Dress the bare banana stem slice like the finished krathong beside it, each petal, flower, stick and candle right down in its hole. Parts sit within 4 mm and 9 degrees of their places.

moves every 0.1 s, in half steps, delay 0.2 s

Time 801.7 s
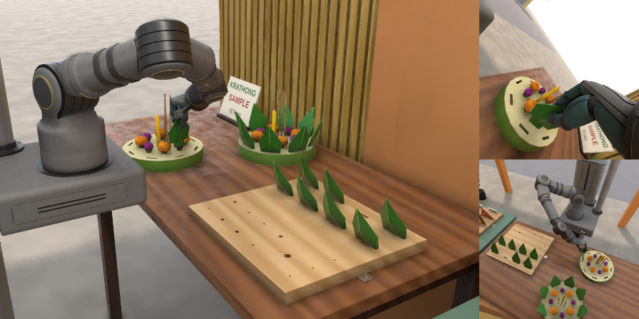C521 R463600570488592536443464574005t513529605i518546606m503547606e471534466

hold
hold
hold
R502512499502502504500
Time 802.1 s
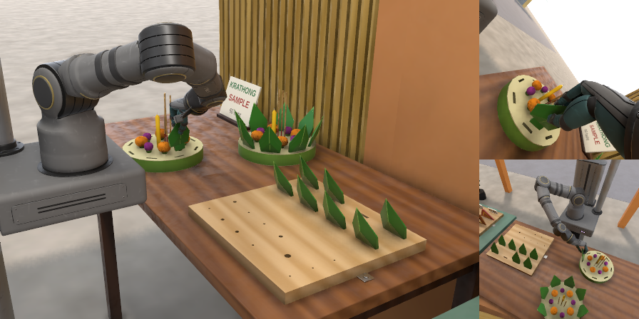C521 R463602571488592536443464574005t513529604i517547606m503547605e471535466

R501522497502504506500
R501526497
R501520497
R499514498
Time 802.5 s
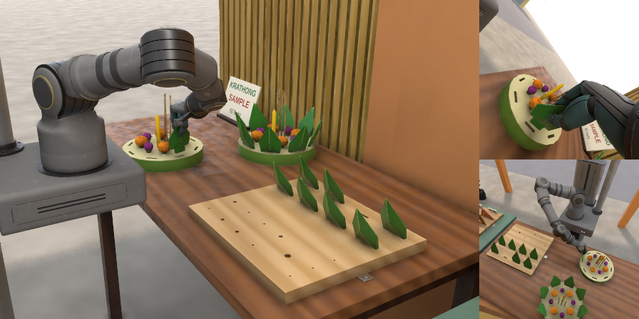C521 R463604570487592537445462574005t513529604i517546606m503547605e472537466

R497510497501500502500
R500508500498500505500
R505508502495500509500
R506506504495500509500
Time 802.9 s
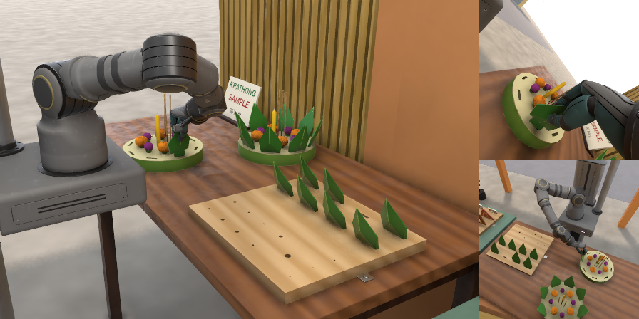C521 R463607570487592538446461574005t513529604i517546606m503547605e472540465

hold
hold
R500498500
hold
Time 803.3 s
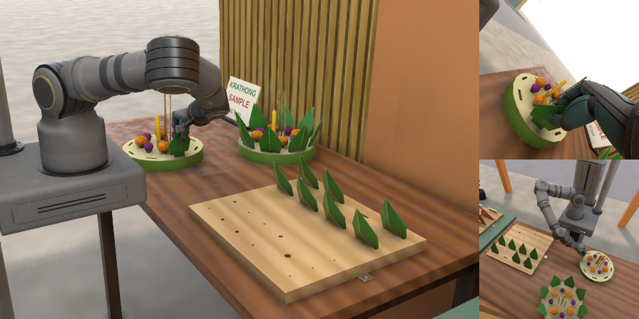C521 R463608570482592536447460575005t513529604i517546606m503547605e474541467

R503500501498500501500i500496498m500498499
R506504504494500507500
R509510507489500511500
R509514505491500510500
R505514502
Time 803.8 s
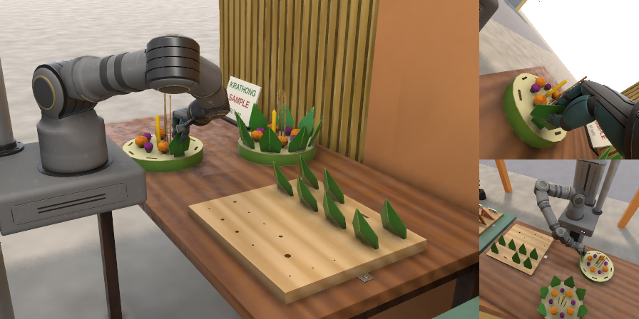C521 R463608570481592535448461576005t513529604i517546605m503547605e474540468

hold
R500504500
hold
hold
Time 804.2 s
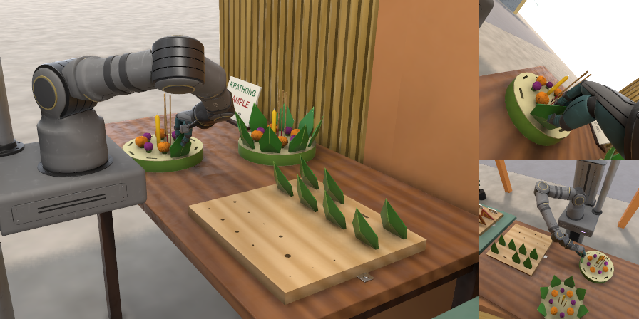C521 R464610571477592531450461577005t513529604i518546605m503547605e475541470

hold
Rt500505499i500497499m500498500
Rt500502500i500499500m500499500
Rt500499500i500501500m500501500
Rt500499500i500501500
Rt500498500i500502500m500502500
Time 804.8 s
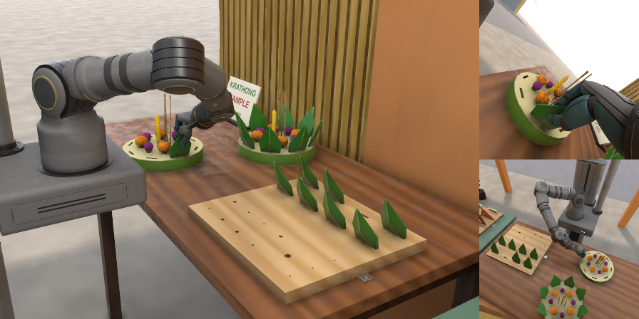C521 R464611571477592531450461577006t513528605i518547606m503547606e475541470

Rt500498500i500503500m500503500
Rt500495500i500507500m500507500
Rt500496500i500507500
hold
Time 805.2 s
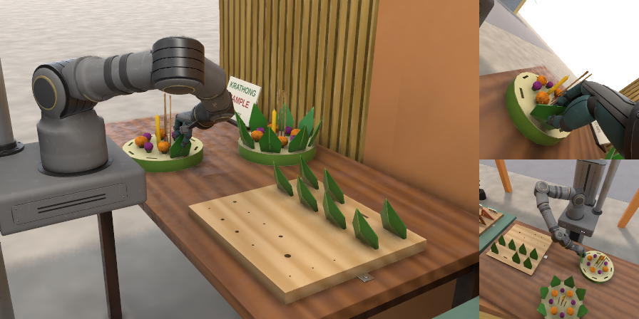C521 R464611571477592531450461577011t513526605i518549606m503550606e475541470

Rt500499500
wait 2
R502496499
R505486496
R507472491
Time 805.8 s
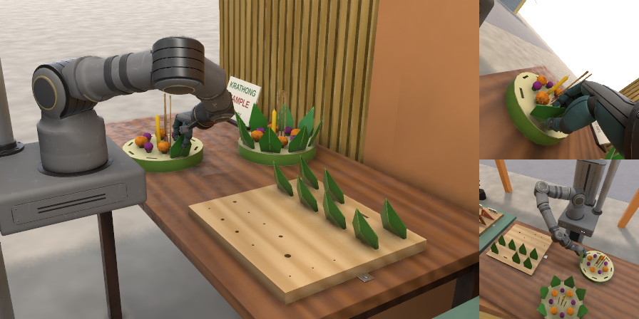C521 R464611571477592531450461577020t513523605i518556606m503555606e475541470

R513450484
R518434475
R531430465497494499500
R542440456494486496500
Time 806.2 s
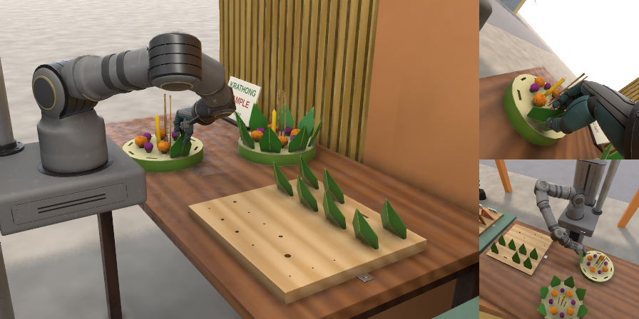C521 R465607570477592531450461577020t513523605i518556606m503555606e474539469

R559460445486466488500
R571476436479448481500
R577490431476432473500
R579498430476426469500
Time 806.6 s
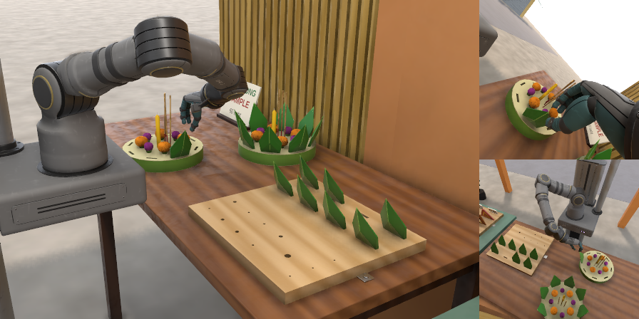C521 R472596562478594527443465574020t513523605i518556606m503555606e470532466

R576504429479424465500
R576506427482422462500
R575506425487422458500
R577506424490422456500
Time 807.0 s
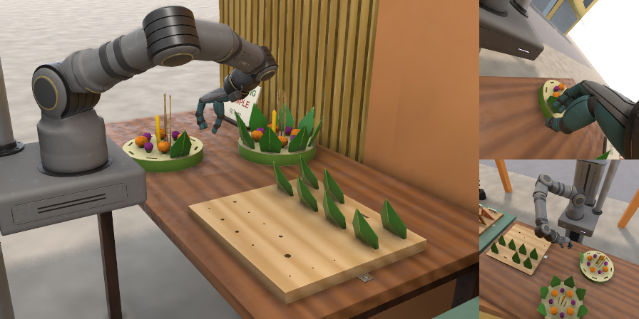C521 R485595549488599506413486547020t513523605i518556606m503555606e473529475

R578506422495422457500
R578506422499422457500
R577508420506422458500
R578512422510424461500
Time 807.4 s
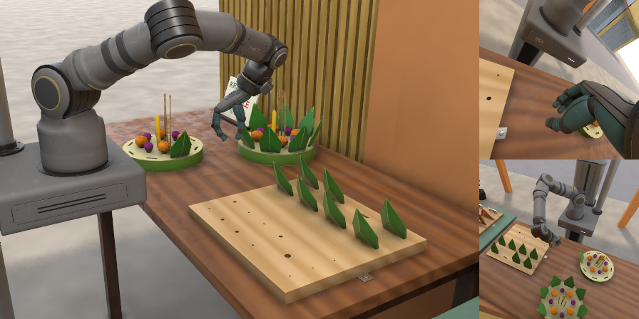C521 R499596536512599500401512503020t513523605i518556606m503555606e473527479

R576520429511438469500
R573530441508456477500
R561548465505476487500
R547560489
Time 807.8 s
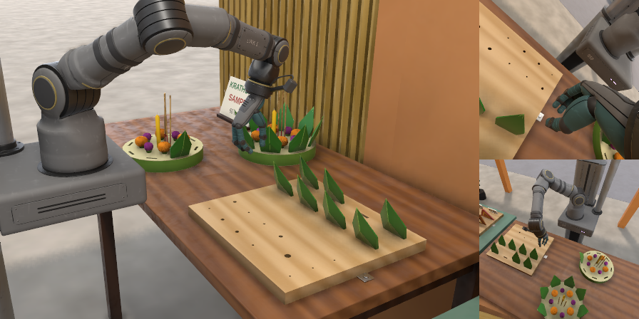C521 R513598523532594515414535462020t513523605i518556606m503555606e469524473

R533564506501496497500
R524558511
R517546510
R512532508
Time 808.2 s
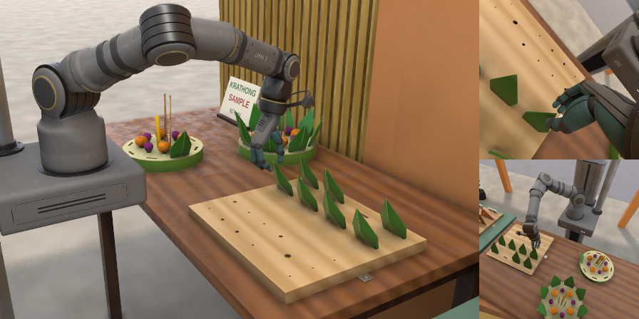C521 R522607519535592521421540454020t513523605i518556606m503555606e472530472

R506518504
hold
hold
hold
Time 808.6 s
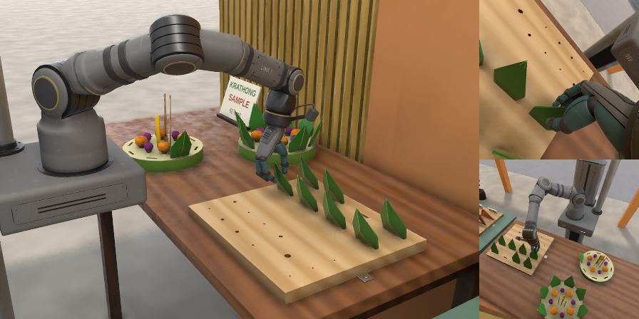C521 R525613520535591521421541454020t513523605i518556606m503555606e475534475

Rt500504500i500496500m500496500
Rt500506500i500494500m500494500
Rt500506500i500494500m500494500
Rt500506500i500493500m500494500
Rt500506500i500494500m500494500
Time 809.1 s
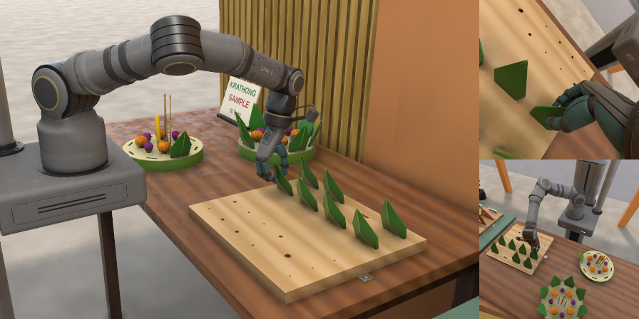C521 R525614520535591521421541454015t513525605i518553606m503552606e475534475

Rt500506500i500493500m500494500
Rt500503499i500496499m501498499
R501500502t501507497i500495498m501498498
R501498502t501511496i499495497m501498498e501506497
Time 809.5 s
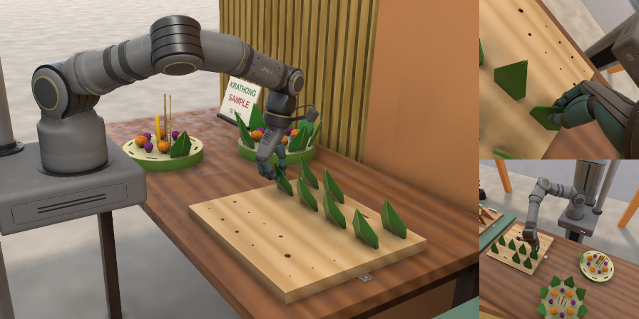C521 R525614520535591521421541454005t513530606i518547606m503547606e475534475

R501480502
R498458501t501511497i499493498m500496499
R493440509500506500500
R485434521500514500500
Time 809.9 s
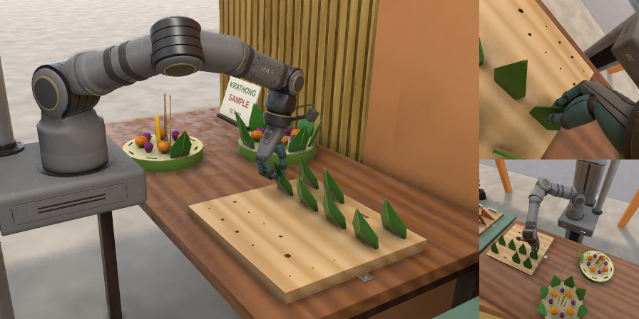C521 R525613521535591521421541454003t513530605i518546606m504547606e475534474

R474444541498534501500
R464458554498556501500
R458474561496574502500e500482526
R460484560498584501500e501486523
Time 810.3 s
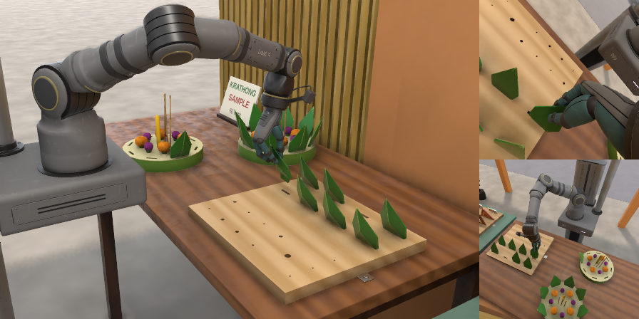C521 R523604523536591519419541458003t513531605i518546606m504546606e473529475

R463488557496590502500e501488523
R467492555498592501500
R466492553497592503500
R468492553499592503500
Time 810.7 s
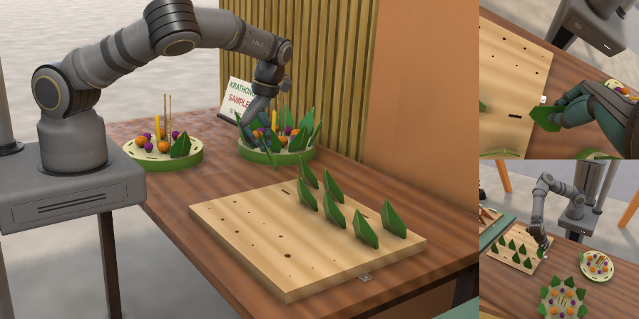C521 R516599534540591497409540502003t513531605i518546606m504546606e472525480

R468492553499592503500
R470492552499592503500
R470492552499592503500
R471494549500592504500
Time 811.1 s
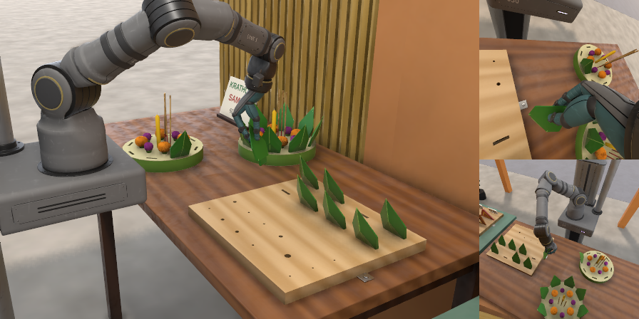C521 R510598542531592475423540550002t513531605i518546606m504546606e471522484

R471494549500592504500e483472520
R471492549502592504500e478470520
R471492549501590502500
R470492547501590502500
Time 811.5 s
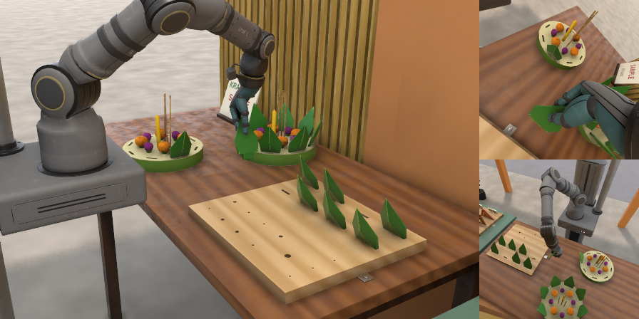C521 R504596551512592462460539583002t513531605i518546606m504546606e469517489

R472492547502592504500
R472492547502592504500
R470492547503592503500
R469492545503592501500
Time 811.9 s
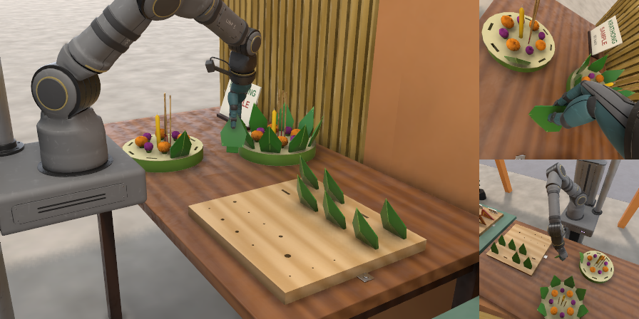C521 R498595559489592462509539592002t513531605i518546606m504546606e463510494

R468492544503592501500
R468492544503592501500
R468492544503592501500
R468492544504592500500
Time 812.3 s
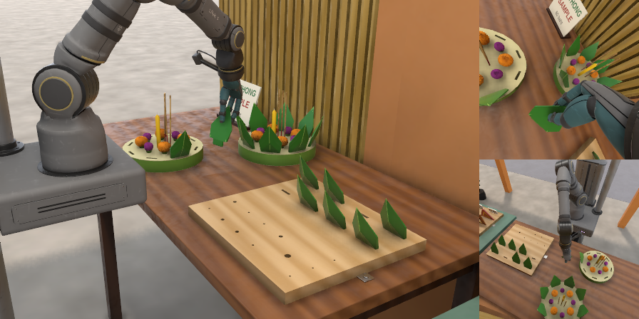C521 R493594567472592473550538577002t513531605i518546606m504546606e455504502

R467492544504592500500
R463494546504590500500e468494537
R460498549502582499500
R460502554502572499500
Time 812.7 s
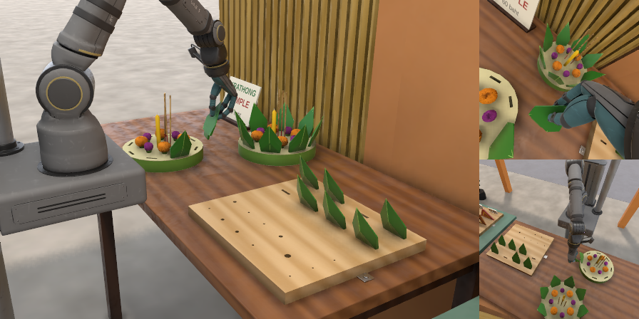C521 R486593576462592497586537534002t513531605i518546606m504546606e446500510

R463514550502552499500
R470524543502534499500
R480530526
R492528512
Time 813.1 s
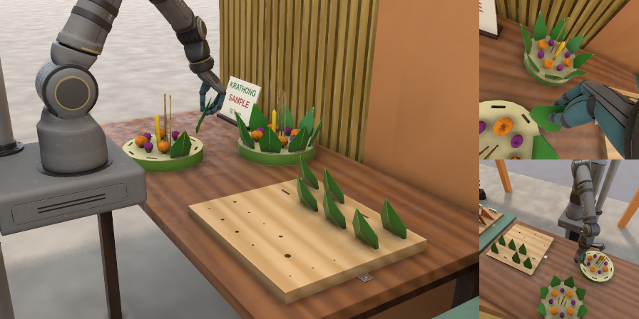C521 R479593586464592515593537494002t513531605i518546606m504546606e443500517

R498518501
hold
hold
R502500499
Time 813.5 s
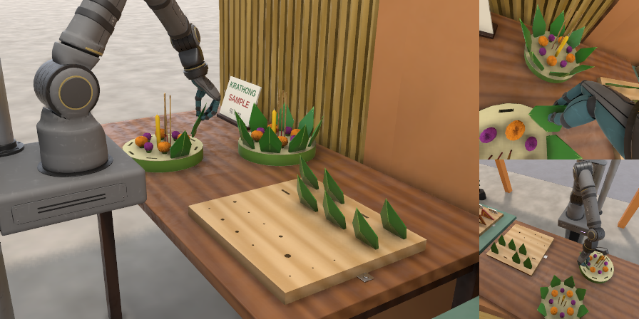C521 R477598590466592517592536488002t513531605i518546606m504546606e444503521

hold
R502502499
R501514497501500493500
R500528496503500488500
R501534497503500488500
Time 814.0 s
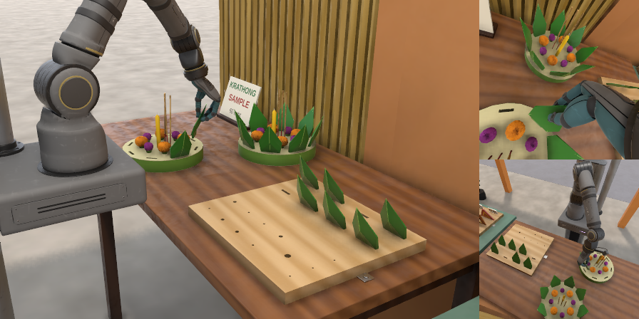C521 R477599590466592517592536488002t513531605i518546606m504546606e444503521

R501530497
R502524499
R501518497
R500514496
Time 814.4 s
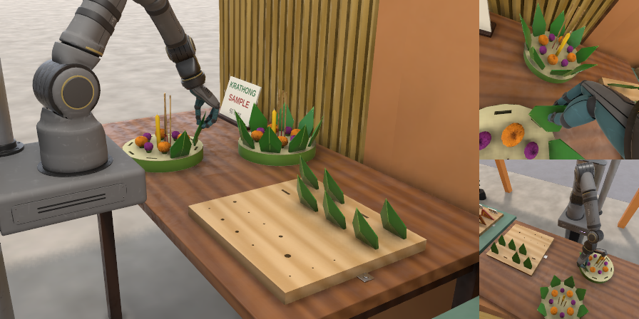C521 R477604590471594519594531489002t513531605i518546606m504546606e444503523

R500508496
R502508499494500500500
R502506506487498501500
R502506506
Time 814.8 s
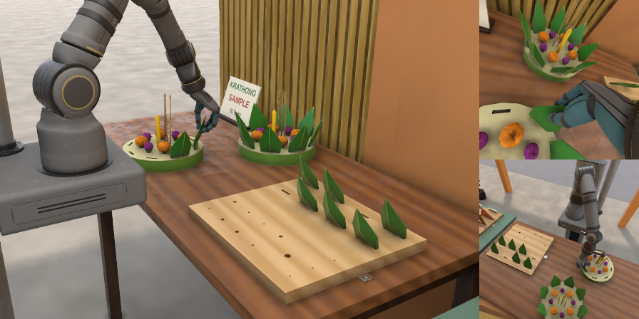C521 R477607589472594519594531489002t513531605i518546606m504546606e444504524

hold
hold
hold
R500504506493500503500
R502510510486500504500
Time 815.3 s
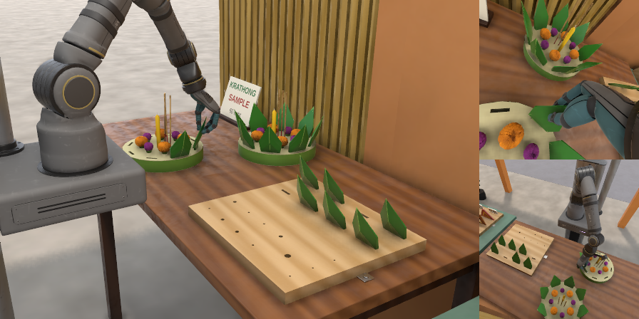C521 R477608590471595513594531488002t513531605i518546606m504546606e445506526

R499514509486500504500
R502514504
hold
R502504499
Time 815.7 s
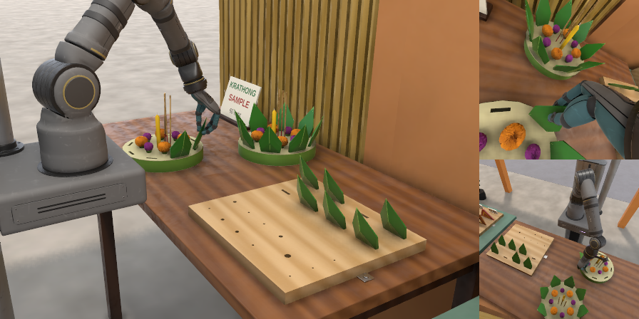C521 R477609591469595508594531486002t513531605i518546606m504546606e447509529

hold
hold
Rt500504499i500496499m500498499
Rt500501500i500499500m500499500
Rt500499500i500501500m500501500
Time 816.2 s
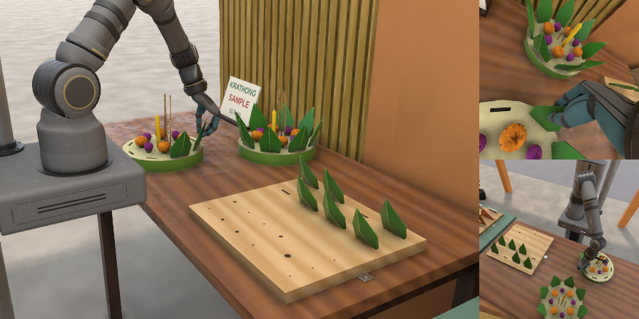C521 R477610591469595507594531486002t513531605i518546606m504546606e447509530

Rt500499500i500502500m500502500
Rt500498500i500503500m500503500
Rt500497500i500503500m500503500
Rt500493499i500509499m500508499
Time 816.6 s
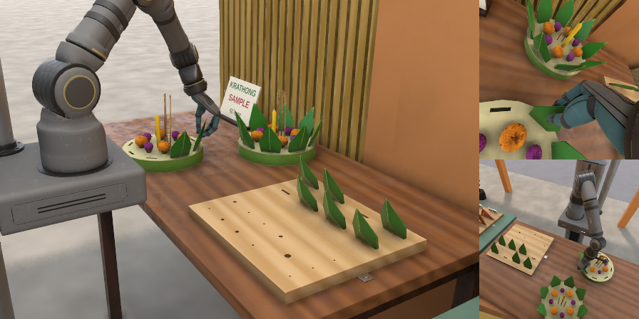C521 R477610591469595507594531486005t513529605i518547607m503547606e447509530

Rt500494499i500507499
Rt500496499
hold
hold
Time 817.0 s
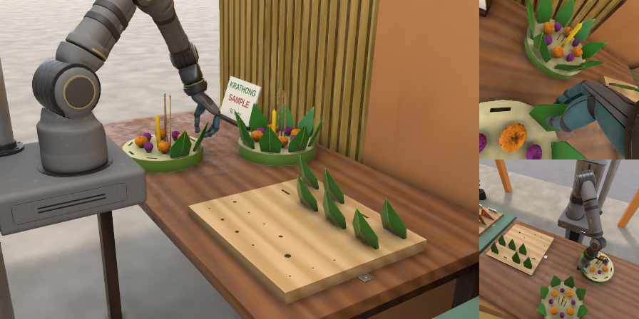C521 R477610591469595507594531486017t513524605i518554606m503554605e447509530

hold
R504492498
R507480497
R516456496
R523434493
R532424482500504500500
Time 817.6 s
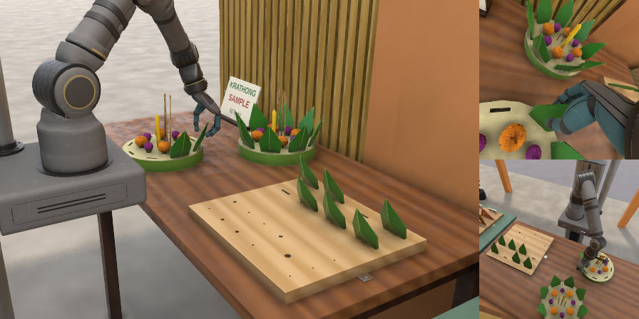C521 R477609591469595507594531486020t513523604i518556606m503556605e447509529

R539430464500508500500
R547450437501520502500
R560470405499536503500
R566488383499556503500
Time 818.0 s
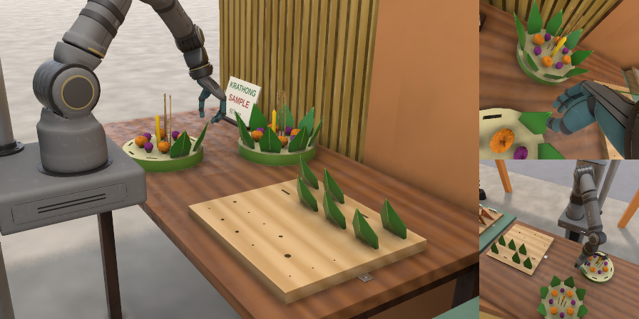C521 R481599589470595507594531485020t513523604i518556606m503556605e446505524

R568496374499574503500
R566502373502584504500e507490465
R564504373502590504500
R564506373502590504500
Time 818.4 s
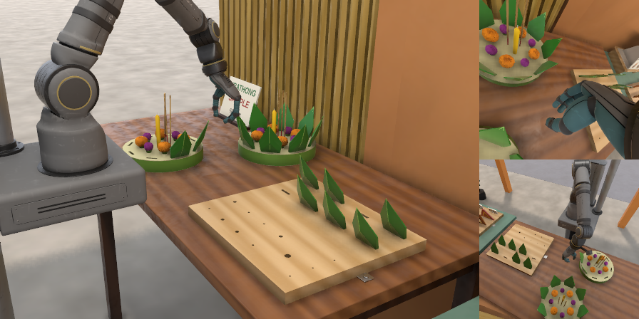C521 R491594573471595514587532463020t513523604i518556606m503556605e444501516

R563504376502590504500
R563504376502590504500
R564504378503590501500
R564504378503590501500
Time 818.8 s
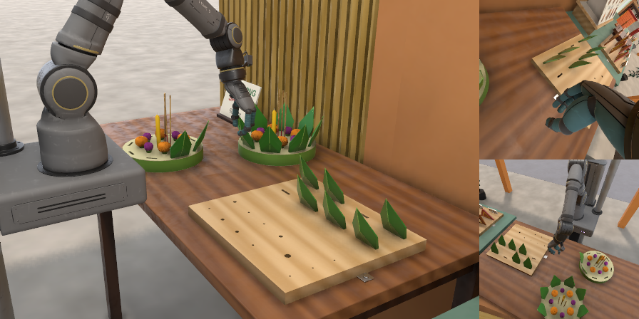C521 R502595552481594529555535424020t513523604i518556606m503556605e446500511

R562504379503590501500
R562504379503590501500
R560504379503590501500
R562504379502590499500
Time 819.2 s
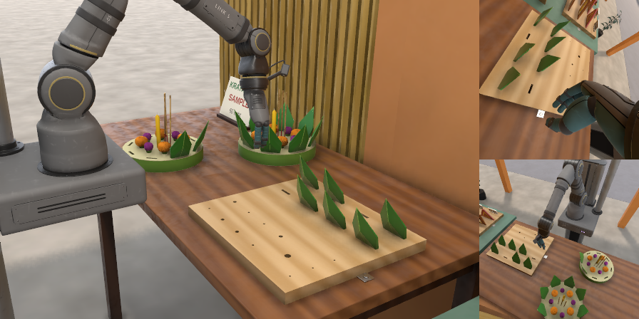C521 R515595528501593537501537407020t513523604i518556606m503556605e451502508

R563504380502590499500e549534466
R564506378504586498500
R565506377503582497500
R565510381501568497500
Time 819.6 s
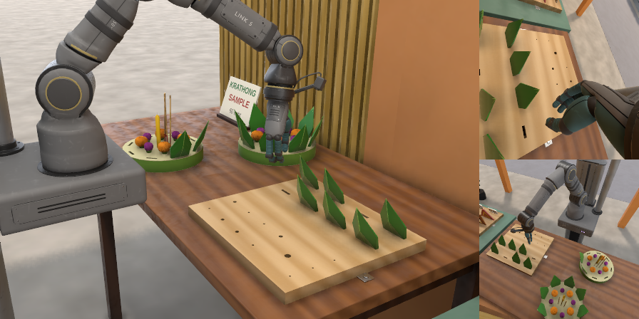C521 R526596507520592533452539421020t513523604i518556606m503556605e458506503

R564518395499550498500
R556534422500528500500
R548554458499514498500
R538564488
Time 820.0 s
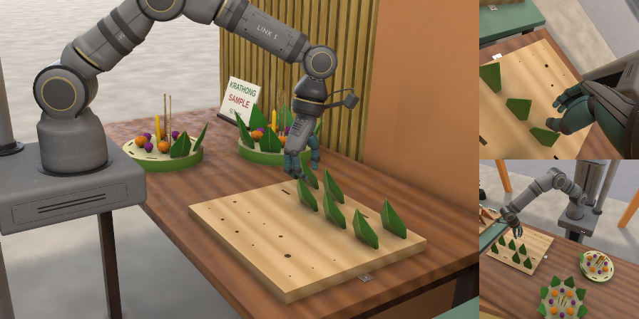C521 R538598485533592522424540449020t513523604i518556606m503556605e468516497

R531564507
R524554511
R515540511
R509526507
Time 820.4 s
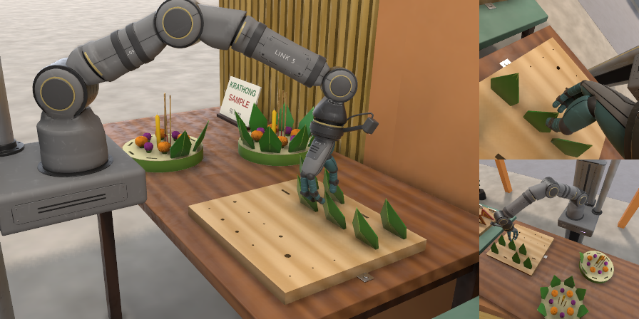C521 R545608480535592520421540454020t513523604i518556606m503556605e476527494

R504512505
hold
hold
hold
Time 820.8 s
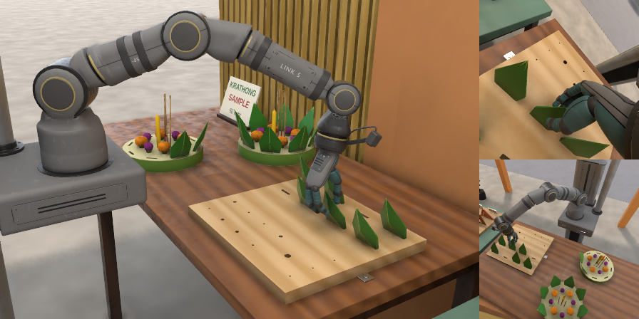C521 R548614482535591520421540454020t513523604i518556606m503556605e478532495

hold
Rt500504501i500494500m500495500
hold
Rt500505500i500494500m500495500
Rt500506500i500494500m500495500
Rt500506500i500494500m500495500
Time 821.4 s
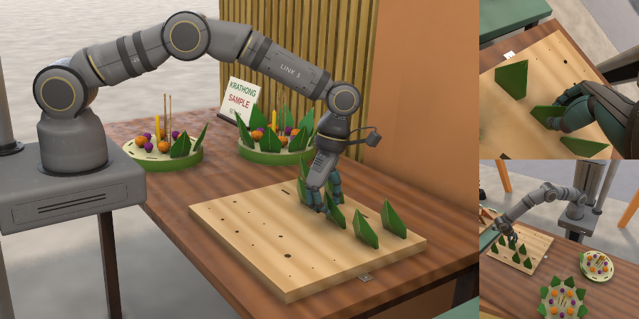C521 R548614482535591520421541454015t513525605i518552606m503553605e478532495

Rt500505500i500494500m500495500
Rt500501500i500497500m500494500
Rt500504499i499496499m500499500
Rt500509497i499494497m500499498
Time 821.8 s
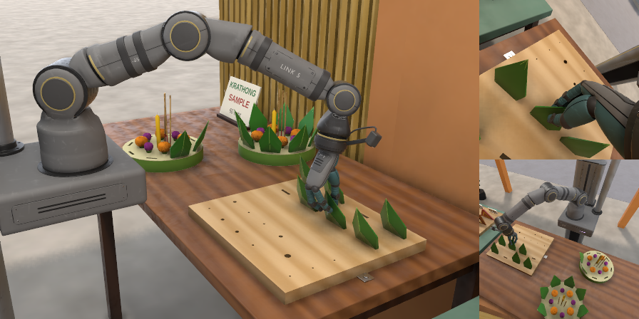C521 R548614482535591520421541454005t513529605i518547606m503548606e478532495

Rt501513496i499493497m500499498
R500490500m500498498
R500470500t501511497
R497444503500498500500t501510497
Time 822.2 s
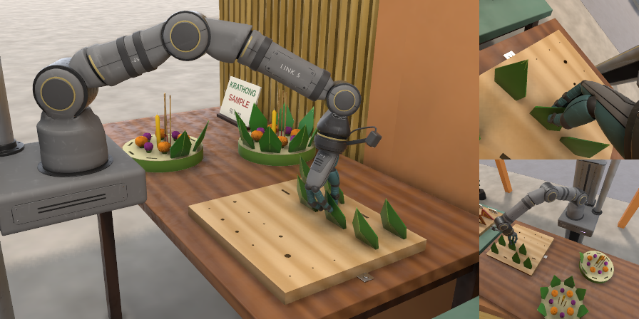C521 R548614482535591520421541454004t512530605i518546606m503547605e478532495

R494420511500496500500
R480412535500486500500
R464416565500474500500
R446434594500454500500e441416529
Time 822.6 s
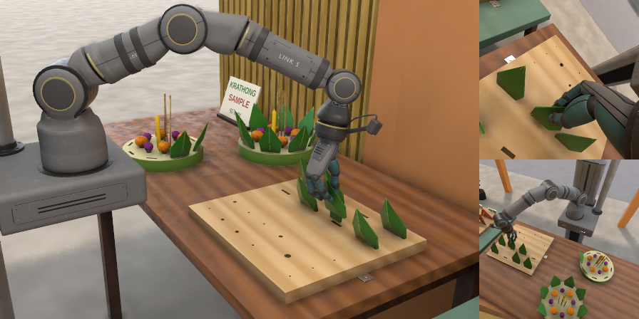C521 R548608482535591520421541454003t512531605i518546606m503547605e476528495

R436452611498434501500
R432468617497420499500
R432476617497412499500
R433480615497410499500
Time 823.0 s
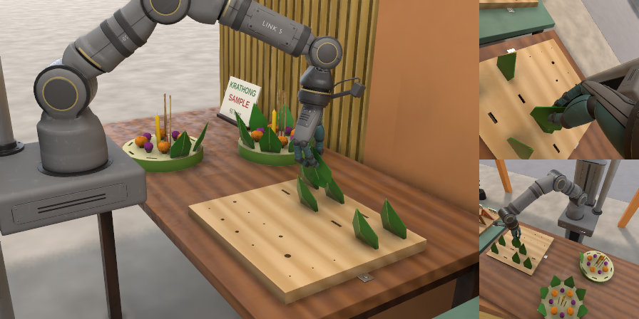C521 R541594494531591526431541440003t512531605i518546606m503547605e467514500

R435482614497410499500
R437484613498410496500
R437484613498410496500
R437482613499410498500
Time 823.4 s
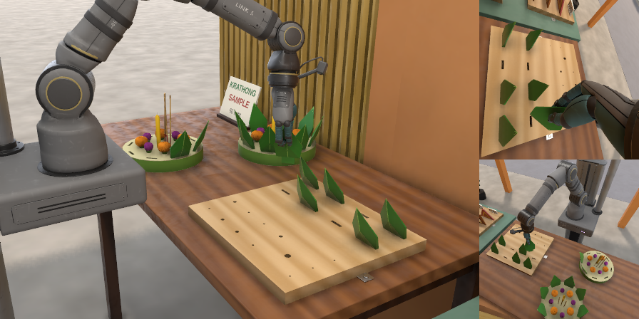C521 R527590517513592538478540411003t512531605i518546606m503547605e455504505

R436482616501410497500
R436482616501410497500
R437482618503410497500
R439482617501410497500
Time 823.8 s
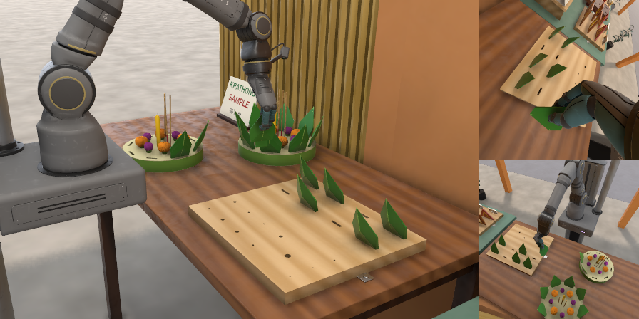C521 R516587537493592538528539412003t512531605i518546606m503547605e447500508

R439482617503410497500
R436482616503408497500
R436482616504410498500e499502509
R435482619504410498500
